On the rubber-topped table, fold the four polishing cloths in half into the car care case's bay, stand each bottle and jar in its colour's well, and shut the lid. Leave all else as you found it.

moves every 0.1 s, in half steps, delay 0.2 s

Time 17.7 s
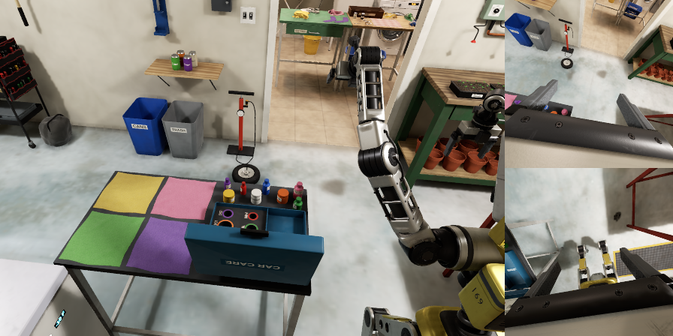C540 R695664468500600500600500494110e749623422 L586615505504567574600500494110e589625410

B540500500
B547500500
R500502503 B553500499
B558500499
B562500500
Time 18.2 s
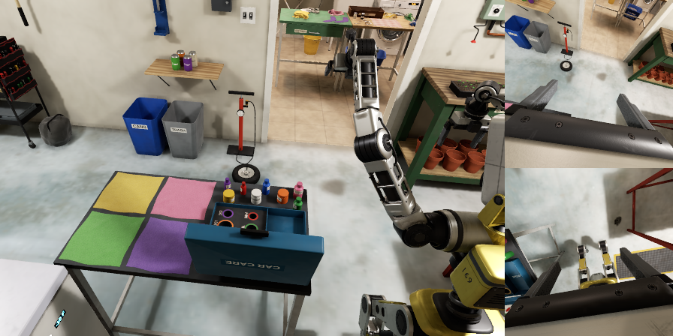C540 R697664486500600500600500494110e750623440 L587614523504567574600500494110e590625428

B566500500
B569500499
B571500499
B571500500
B570500500
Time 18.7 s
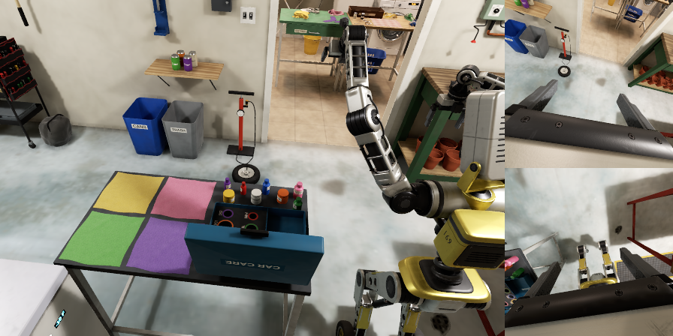C540 R699665521500600500600500494110e752623474 L589615557504567574600500494110e592625462

B568500499
B566500499
B562500500
B557500500
B551499499
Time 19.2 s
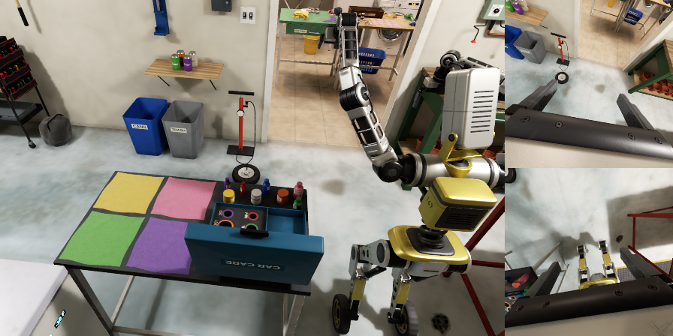C540 R701665558500600500600500493110e754623511 L592615595504567574600500494110e594625499

B544499499
B537500500
B529501500
B521500500
B512500500
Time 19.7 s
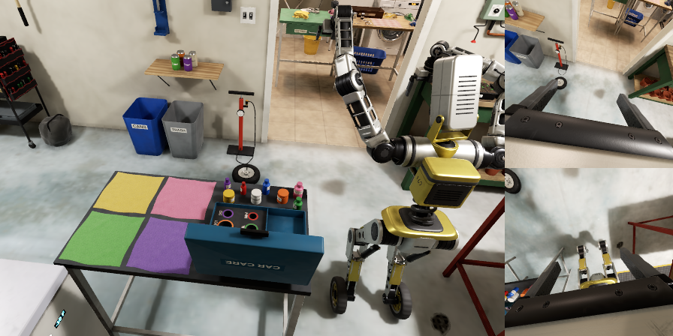C540 R704665585500600500600500493110e756623537 L594615622505567574600500494110e596625526

B505500501
B504500504
B507500510
B513500517
B519500524
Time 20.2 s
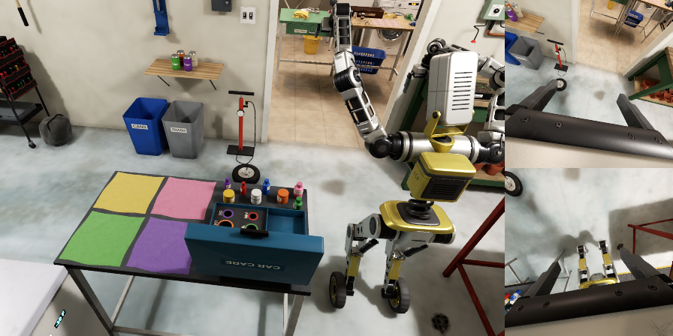C540 R703665591500600500600500494110e756623544 L594614627504567574600500494110e596625532

L497502500 B524501531
B529501537
R497500500 B533501543
B537502549
B541502554
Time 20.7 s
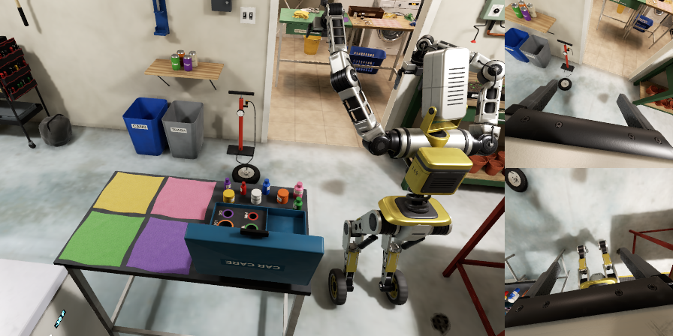C540 R694665602500600500600500503110e751623561 L581615627497567574600500504110e593625533

L497500500 B545502559
B549503564
L500500500 B552504569
B555504572
R497500500 B557504575
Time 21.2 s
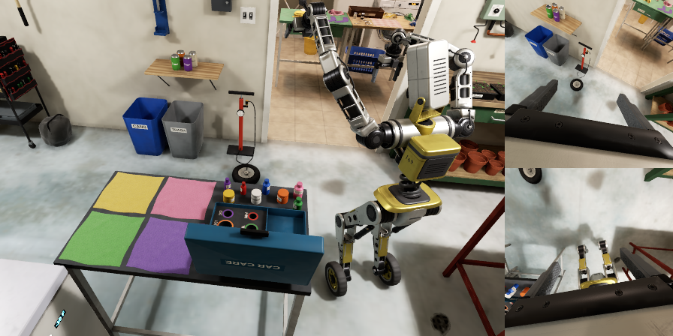C540 R670665623500600500597500524110e734623594 L554614625482567572597500524110e585625534

B559504578
B561504581
B563505583
L499502499 B564505585
B565505586
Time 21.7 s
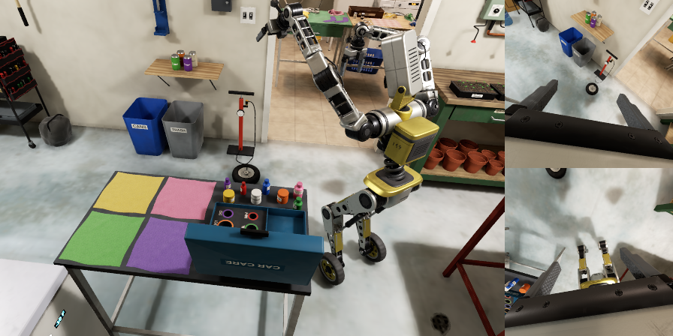C540 R630665643500600500586500551110e700623633 L519614611462567564586500551110e575625534

B565505586
B565505585
B564505584
B563505584
B562505582
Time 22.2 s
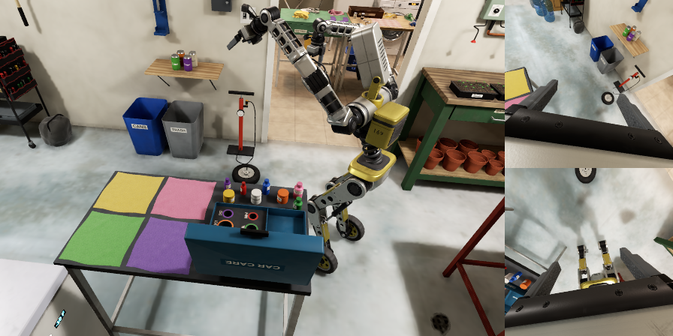C540 R582665650500600500566500575110e651623664 L486615586444567549566500575110e563625529

B560505579
B558504576
B555504574
B553503570
B550503565
